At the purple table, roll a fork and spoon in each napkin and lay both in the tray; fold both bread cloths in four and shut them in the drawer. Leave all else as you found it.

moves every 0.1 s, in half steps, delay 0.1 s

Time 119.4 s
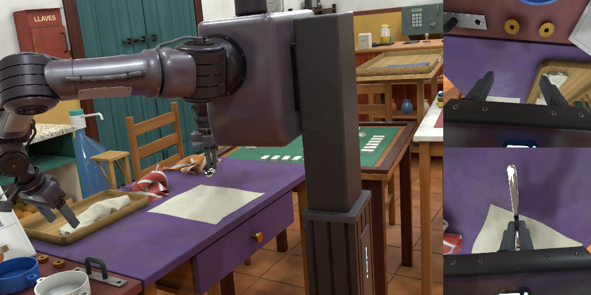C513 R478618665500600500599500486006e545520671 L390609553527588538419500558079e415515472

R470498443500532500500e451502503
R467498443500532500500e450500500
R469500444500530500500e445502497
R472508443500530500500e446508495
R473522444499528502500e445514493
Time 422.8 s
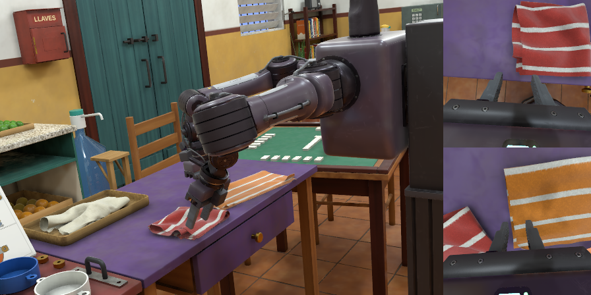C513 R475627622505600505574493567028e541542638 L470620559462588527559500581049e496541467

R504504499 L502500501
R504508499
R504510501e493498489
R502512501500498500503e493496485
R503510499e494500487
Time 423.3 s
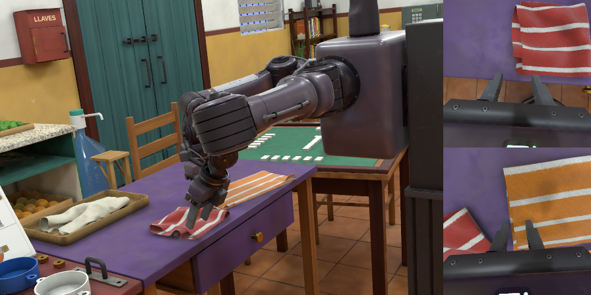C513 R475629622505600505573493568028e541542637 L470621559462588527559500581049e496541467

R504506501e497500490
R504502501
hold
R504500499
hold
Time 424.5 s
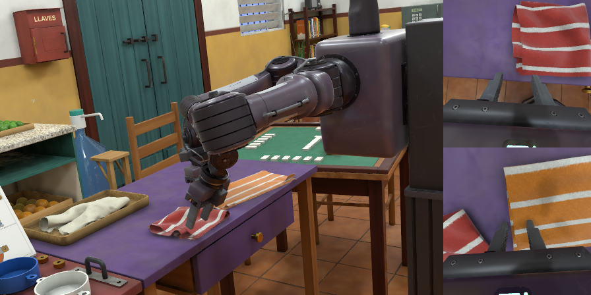C513 R475632622505600504573493568031e540542636 L470621559462588527559500581049e496540467

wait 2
R504500499
R504502501
hold
R504500499
R504500499
hold
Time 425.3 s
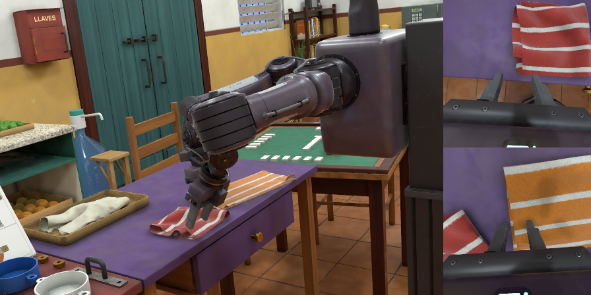C513 R475632622505600504573493568031e540542636 L470621559462588527559500581049e496540467

R504500501500500500494
R504502501
hold
hold
R504502499
hold
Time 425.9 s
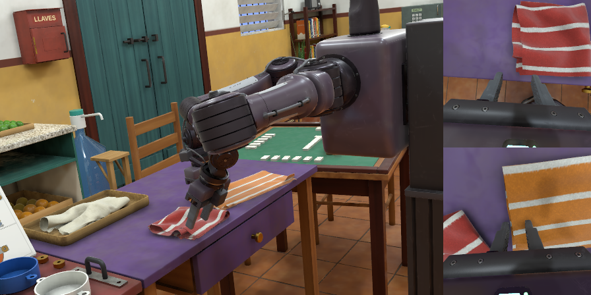C513 R475632622505600504573493568026e540543636 L470621559462588527559500581049e496540467

R504502499500500500494
hold
hold
hold
R504502501500500500494
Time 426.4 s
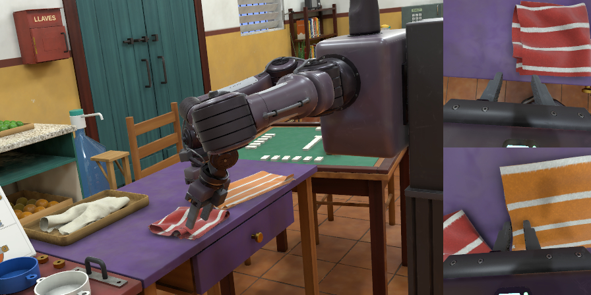C513 R475632622506600504573493568021e540543635 L470621559462588527559500581049e496540467

hold
hold
hold
R506504502499500502492
R506502502499500502492
R506504502500500500495
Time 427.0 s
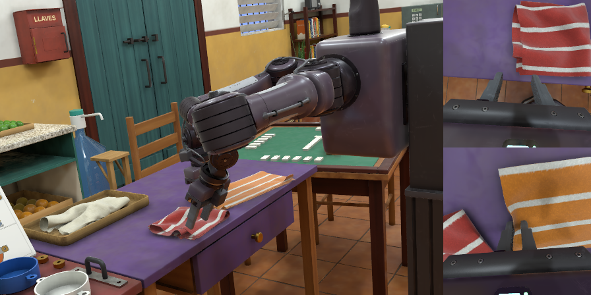C513 R475632622505600504573493568009e540543636 L470621559462588527559500581049e496540467

hold
hold
R504502501
hold
hold
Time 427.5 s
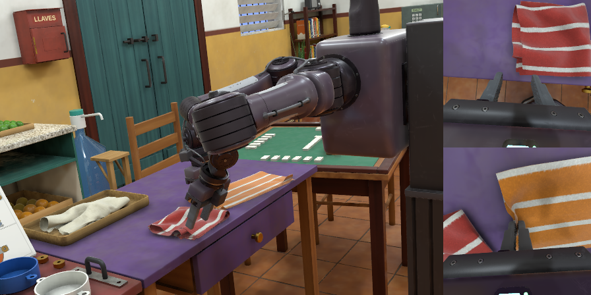C513 R475632622505600505573493568002e540543636 L470621559462588527559500581049e496540467

R504504499
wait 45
R504498499
R504490501500502500500
R507480505e501482504
R509472505499500502500e504470514
R512468508e504466520
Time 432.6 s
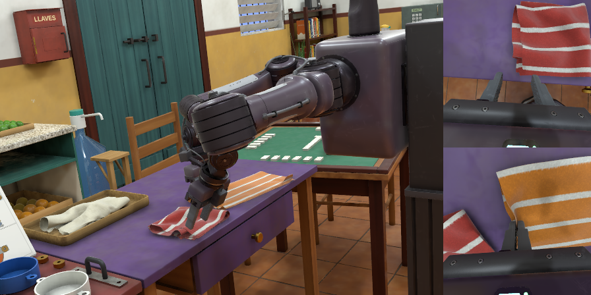C513 R476630622505600505573493568002e541539638 L470621559462588527559500581049e496541467

R514468509497500501500e507464517
R514470509497502501500e510466520
R512470508e510466514
R512470508499500502500e511464512
R512472508e509470510
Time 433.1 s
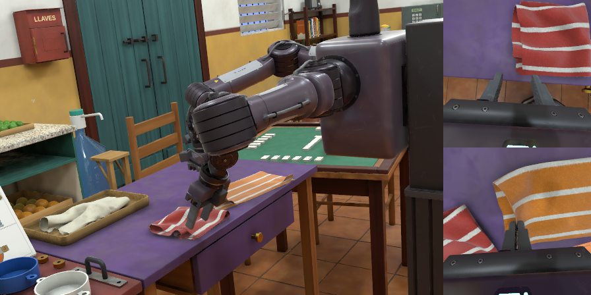C513 R478622624504600503574495567002e543530643 L470621559462588527559500581049e496541467

R510478508497500501500e507474505
R507486505
R506492502
R504496501
hold
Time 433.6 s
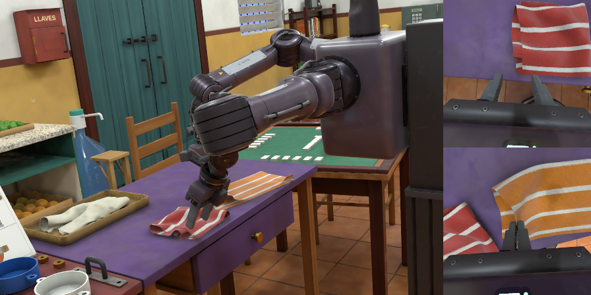C513 R480617626503600502574496567002e546524646 L470621559462588527559500581049e496541467

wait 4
R503500499
hold
hold
R502498501
hold
R502502501
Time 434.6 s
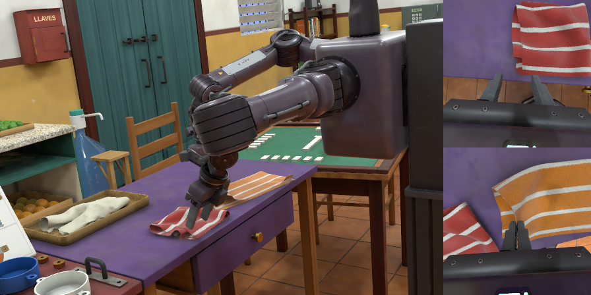C513 R479617626503600502574496567002e546524645 L470621559462588527559500581049e496541467

R499510497502500501500
R494520492503498499500
R491530488503498497500
R490538486
R491540488503500499500
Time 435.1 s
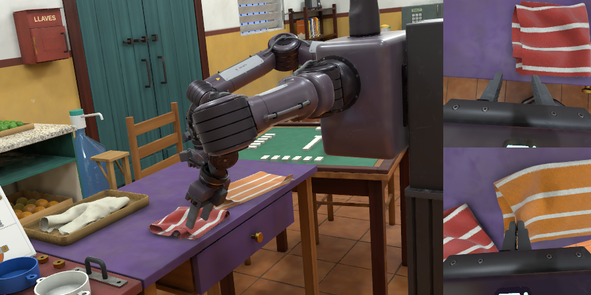C513 R478622624504600504573494568002e543527641 L470621559462588527559500581049e496541467

R494536492
R496524494
R499514497
hold
hold
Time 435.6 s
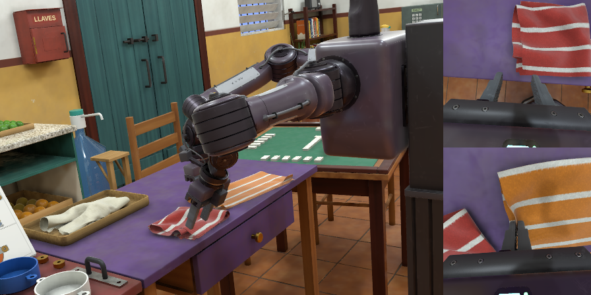C513 R475630622505600505573493568002e540534635 L470621559462588527559500581049e496541467

hold
hold
R504498501499500502534
hold
R504498501500500500500
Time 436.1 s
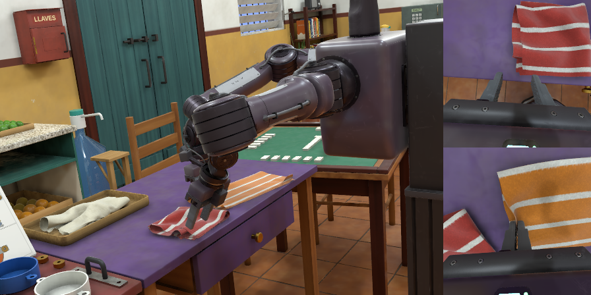C513 R475631622504600505573494568002e540534636 L470621559462588527559500581049e496541467

hold
hold
hold
hold
hold
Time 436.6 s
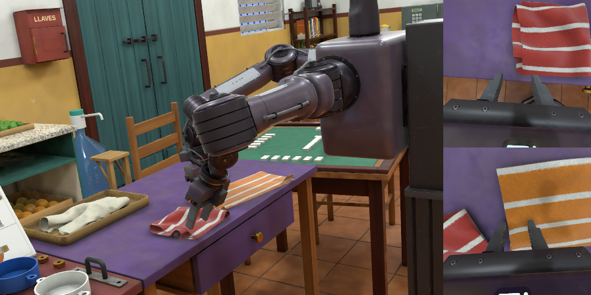C513 R475631622505600505573493568036e540534635 L470621559462588527559500581049e496541467

hold
hold
R504500499
R504502499
R504504499
R504504501
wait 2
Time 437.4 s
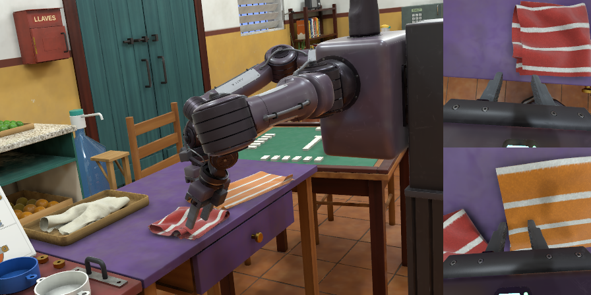C513 R475632622505600505573493568036e540534635 L470621559462588527559500581049e496541467

hold
R504500499
R504502499
R504504499
R504504501
R504502501
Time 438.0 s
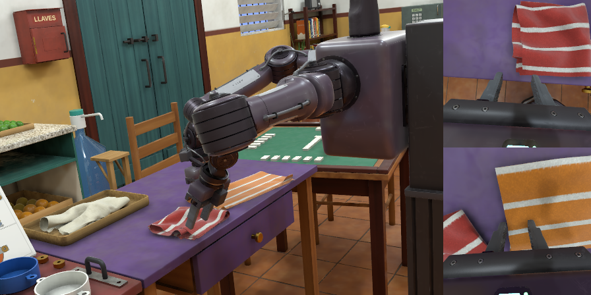C513 R475632622505600505573493568036e540535635 L470621559462588527559500581049e496541467

R504504501
R504504501501500498496
hold
R504506501
hold
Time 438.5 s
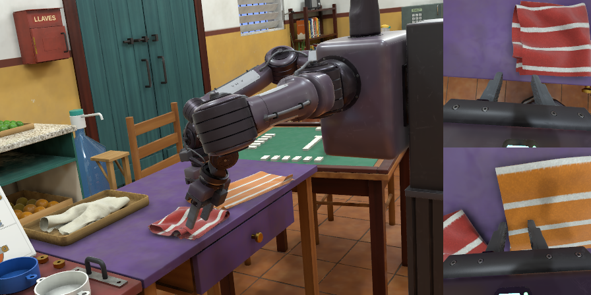C513 R475632622505600504573493568032e540535634 L470621559462588527559500581049e496541467

hold
hold
R506506502500502500496
hold
R507506505
hold
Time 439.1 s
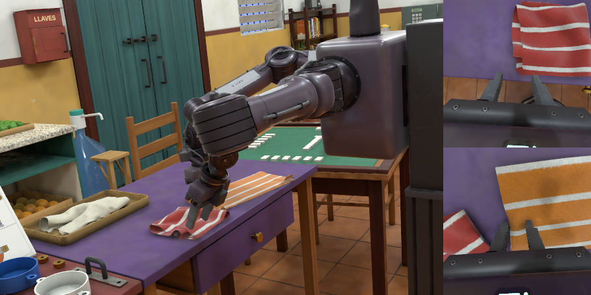C513 R475633621504600504573494568029e540535635 L470621559462588527559500581049e496541467

R507506505503500499496
hold
hold
hold
R507508505501500498495
R507506505
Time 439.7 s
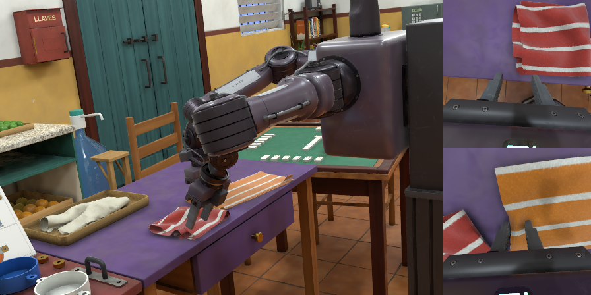C513 R475633622504600504573494568026e540535635 L470621559462588527559500581049e496541467

hold
hold
R506506502500500500496
hold
hold
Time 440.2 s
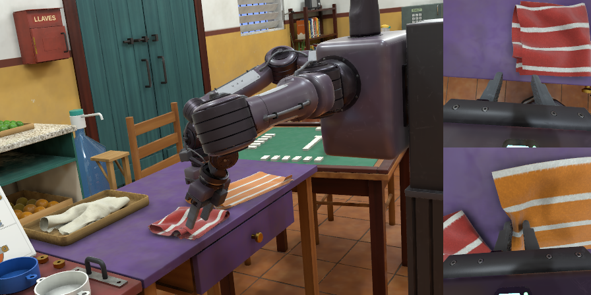C513 R475633622505600504573494568018e540535635 L470621559462588527559500581049e496541467

hold
R504506499500500500496
hold
R504506499500500500500
hold
R504506499500500500493
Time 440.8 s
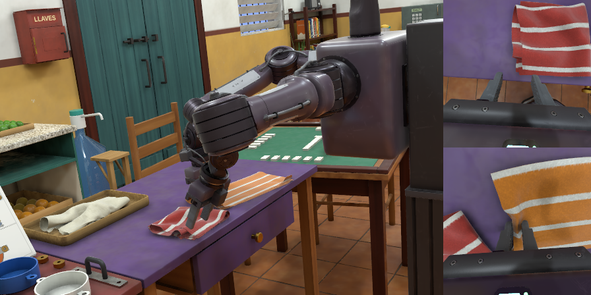C513 R475633622505600505573493568015e540535635 L470621559462588527559500581049e496541467

R504506499500500500493
R503506499
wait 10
R503508497
hold
hold
